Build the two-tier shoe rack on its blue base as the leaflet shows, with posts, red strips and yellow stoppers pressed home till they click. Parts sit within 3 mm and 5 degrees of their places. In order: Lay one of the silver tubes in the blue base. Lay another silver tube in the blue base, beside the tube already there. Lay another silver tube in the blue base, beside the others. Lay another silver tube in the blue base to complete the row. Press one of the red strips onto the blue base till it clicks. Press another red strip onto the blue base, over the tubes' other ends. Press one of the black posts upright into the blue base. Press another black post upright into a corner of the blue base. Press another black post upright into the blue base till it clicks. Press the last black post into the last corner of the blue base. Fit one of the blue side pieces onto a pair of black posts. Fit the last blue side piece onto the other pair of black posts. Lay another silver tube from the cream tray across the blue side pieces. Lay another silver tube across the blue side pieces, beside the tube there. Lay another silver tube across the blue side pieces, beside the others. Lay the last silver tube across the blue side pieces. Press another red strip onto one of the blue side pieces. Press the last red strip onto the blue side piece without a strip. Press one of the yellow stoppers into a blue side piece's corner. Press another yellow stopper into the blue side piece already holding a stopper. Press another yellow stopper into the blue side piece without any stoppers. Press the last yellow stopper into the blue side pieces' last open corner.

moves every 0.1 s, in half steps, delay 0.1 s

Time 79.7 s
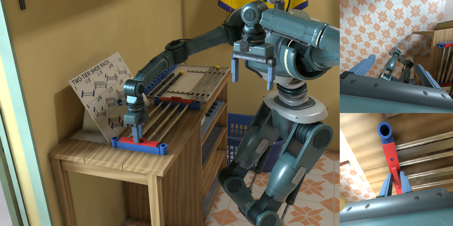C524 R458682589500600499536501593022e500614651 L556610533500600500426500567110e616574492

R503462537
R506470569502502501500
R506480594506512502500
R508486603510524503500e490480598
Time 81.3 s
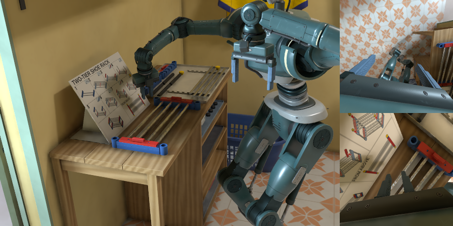C524 R464669675499596528592490539028e509603718 L556610533500600500426500567110e616574492

R510494608513532506500
R511494606513532504500
R509494605511532504500
R508494607511532504500
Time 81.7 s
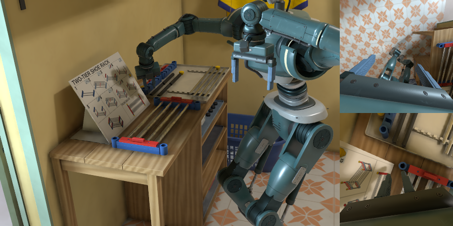C524 R466668698503593536599491514028e518602729 L556610533500600500426500567110e616574492

R510498608511532505500
R511502606511532505500
R510508604511530504500
R510516602513530504500
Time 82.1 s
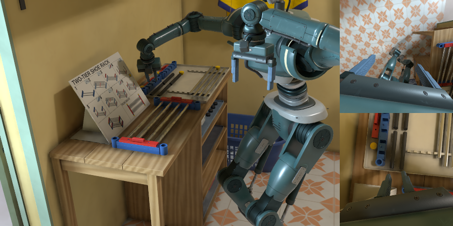C524 R469669722509590542599495489028e526602736 L556610533500600500426500567110e616574492

R509532593513532506500e513498511
R507546578511530505500
R505548552507522504500
R504542522506514502500
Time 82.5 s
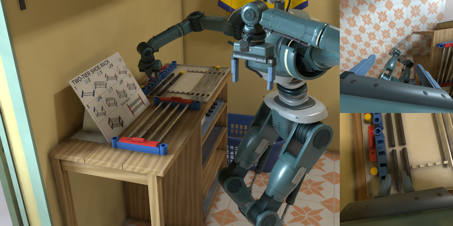C524 R470677739516587546595500468028e528602737 L556610533500600500426500567110e616574492

R501524504504508501500
R500506500
hold
hold
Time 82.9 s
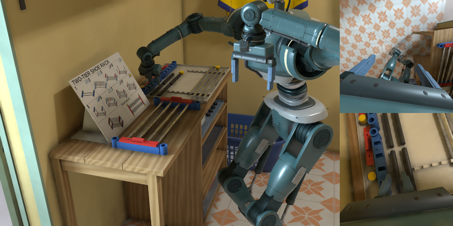C524 R470680740517587547593501464028e527603736 L556610533500600500426500567110e616574492

R499516497
R499532497
R500534500
R500532500
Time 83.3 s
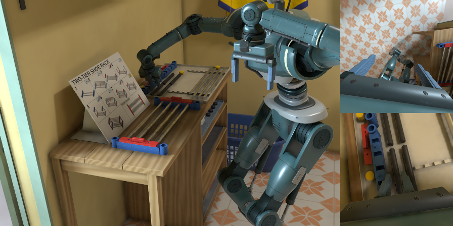C524 R470686740517587547593501464028e525605735 L556610533500600500426500567110e616574492

R500528500
R500522500
R500512500
hold
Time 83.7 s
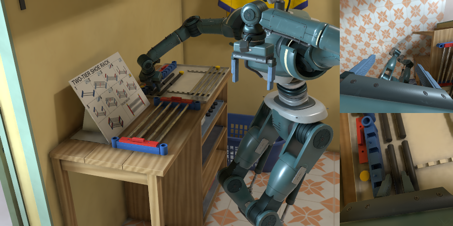C524 R470690740517587547593501464028e524607733 L556610533500600500426500567110e616574492

R500500500
R500500500500500500481
hold
hold
hold
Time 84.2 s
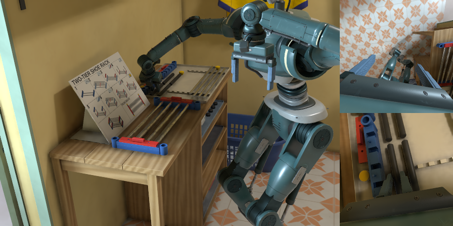C524 R470690740517587547593501464018e524607733 L556610533500600500426500567110e616574492

hold
hold
R500478500
R501454498
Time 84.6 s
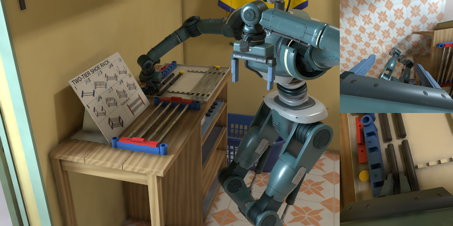C524 R470689740517587547593501464018e524606734 L556610533500600500426500567110e616574492

R499432489
R495416477
R489418455494502505500
R484434430486506510500
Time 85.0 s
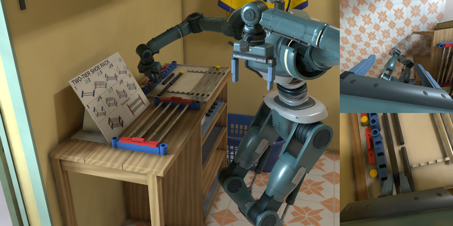C524 R469672734516588545593502464018e527602736 L556610533500600500426500567110e616574492

R479456412480510517500
R476474402476512522500e489490495
R475486398474512523500e488490492
R475492398474512523500
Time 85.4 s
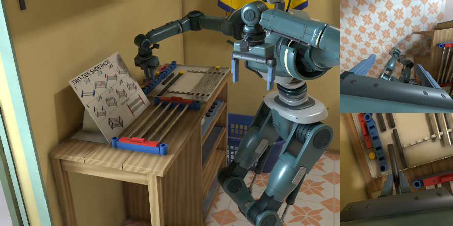C524 R464665711503597526588510454018e525600735 L556610533500600500426500567110e616574492

R475496398472512523500
R476496396473510521500
R474494395474510521500
R473492397474512523500
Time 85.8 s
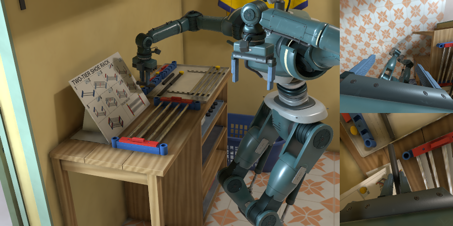C524 R459664690490599509583513446018e522601733 L556610533500600500426500567110e616574492

R473492397472512523500
R475492398472512523500
R475490398474512523500e477504478
R475490398474512523500e476504476
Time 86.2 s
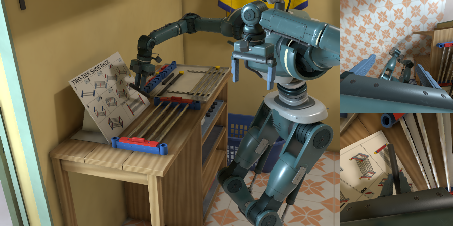C524 R453662667472596490575515435018e518602729 L556610533500600500426500567110e616574492

R473490397474512523500e475508473
R473490399474512523500e472510468
R475490400474512523500
R475488400474512523500
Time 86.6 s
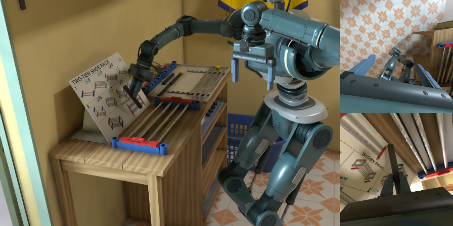C524 R447660644454586475566514426018e511604721 L556610533500600500426500567110e616574492

R474486402474512523500
R474486402474512523500
R474488402474512523500
R475488400474512523500
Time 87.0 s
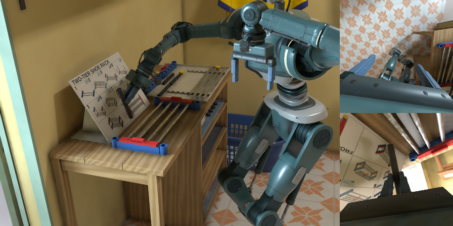C524 R442657622438570465557508418018e505611710 L556610533500600500426500567110e616574492

R475490404474512523500
R478494409474510521500e483540434
R482502431480508517500e490534446
R488510458488506511500e497530463
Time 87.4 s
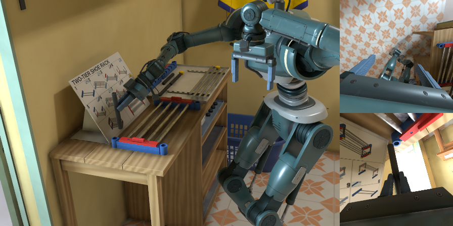C524 R437656603426553458550501413018e501619697 L556610533500600500426500567110e616574492

R493508481494504506500e500518481
hold
hold
hold
hold
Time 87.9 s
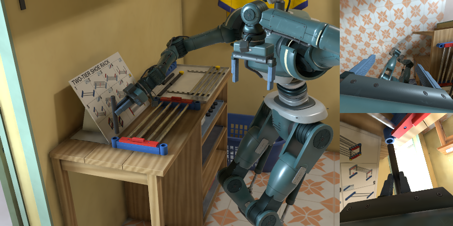C524 R436657600424550458548500412018e501622694 L556610533500600500426500567110e616574492

R489508495
R482516490
R485520493
R494522498
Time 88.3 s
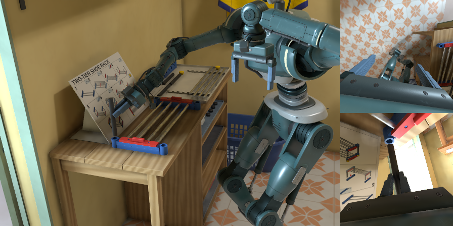C524 R433660599424550458548500412018e501623692 L556610533500600500426500567110e616574492

R502522501
R502518501
R500510500
hold
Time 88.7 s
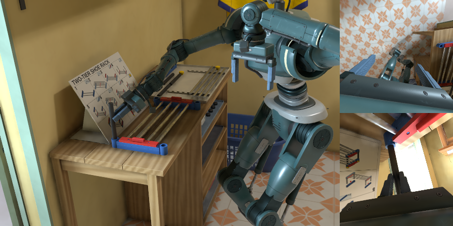C524 R433663599424550458548500412018e502625691 L556610533500600500426500567110e616574492

hold
hold
R500510500
R500520500
R500524500
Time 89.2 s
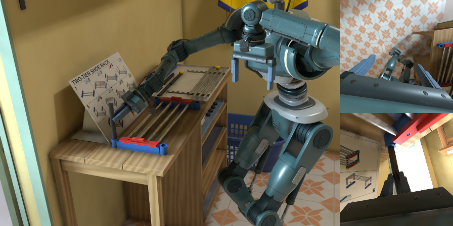C524 R434665599424550458548500412018e502626691 L556610533500600500426500567110e616574492

R500522500
R500522500
R500524500
R500534500
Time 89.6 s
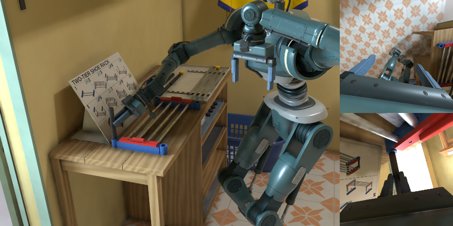C524 R433668599423548458548500412018e503628690 L557610533500600500426500567110e616574492

R501542503
R500542500
R500542500505500491500
hold
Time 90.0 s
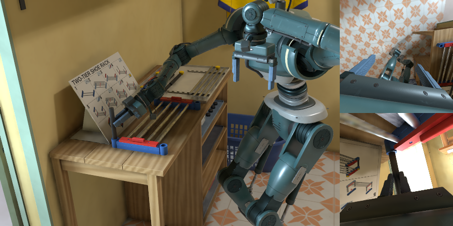C524 R433668599422546457548500412018e504630690 L557610533500600500426500567110e616574492

hold
R500526500e493488496
R500510500
R500500500
R500494500
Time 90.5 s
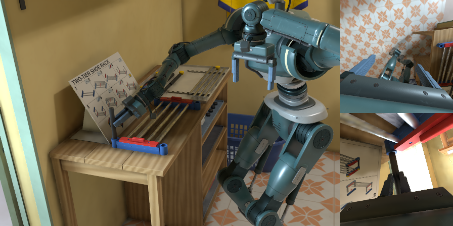C524 R433668599423549458548500412018e503628691 L556610533500600500426500567110e616574492

R500492500
hold
hold
R500496500
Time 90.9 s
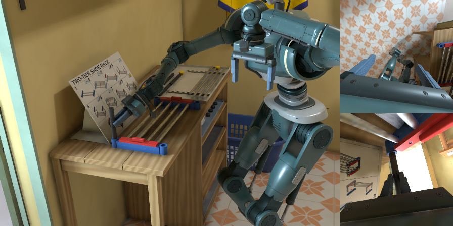C524 R433668599424550459548500412018e502627691 L556610533500600500426500567110e616574492

R501502498500500500516
R501502498
hold
R502506501500500500500
R503502503
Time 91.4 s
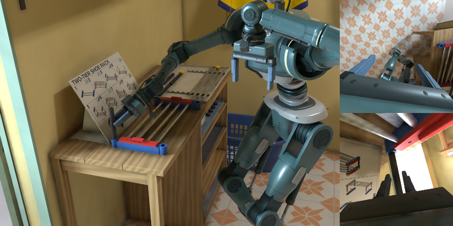C524 R433668599424550459548500412034e502627690 L556610533500600500426500567110e616574492

R514488509
R525470514
R520448517
R512432521500500500495
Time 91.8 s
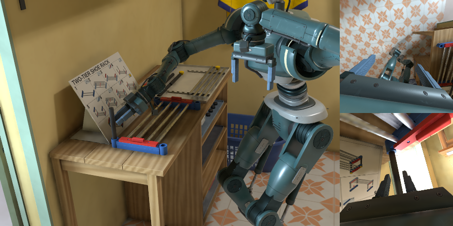C524 R437664601424550458548500412034e503625695 L556610533500600500426500567110e616574492

R513434544506498495500e500448548
R522448570512494489500
R528476586520492483500
R530506593526490479500
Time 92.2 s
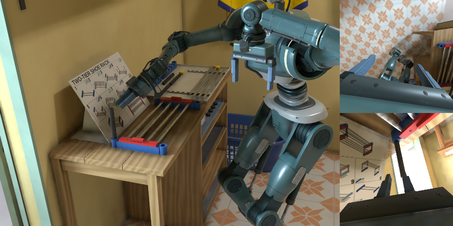C524 R441651613428556460551503414029e504613708 L556610533500600500426500567110e616574492

R530522597526488477500
R530528597526486477500
R532532598526488477500
R532532598527488475500
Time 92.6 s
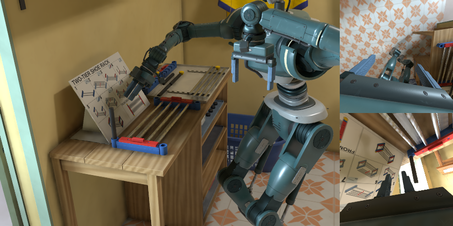C524 R448655634442575467559510420029e512607721 L556610533500600500426500567110e616574492

R530528597527488475500
R530528597526488477500
R532530598528488477500
R532528598528488477500
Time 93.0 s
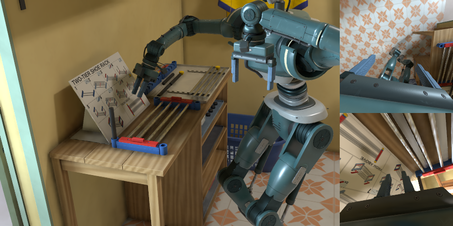C524 R456663658462590481570515430029e519604730 L556610533500600500426500567110e616574492

R532526598526488477500e528488525
R530524597526488477500e524486522
R532524600528488477500
R532524600528488477500
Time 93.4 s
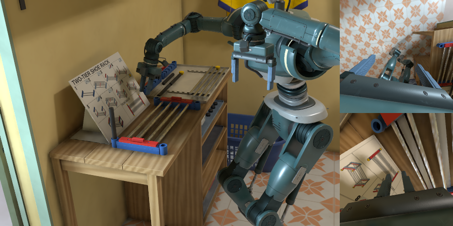C524 R462667678477597495577515438029e525601735 L556610533500600500426500567110e616574492

R532526600526488477500
R532524600526488477500
R532522598528488477500
R530522599528488477500
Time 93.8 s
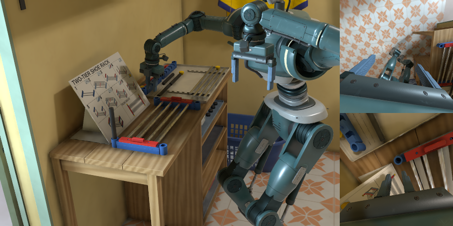C524 R469673700494599514585512449029e530601738 L556610533500600500426500567110e616574492

R530522599526488477500
R530520599526490477500
R529520595526490479500
R528518591525488481500
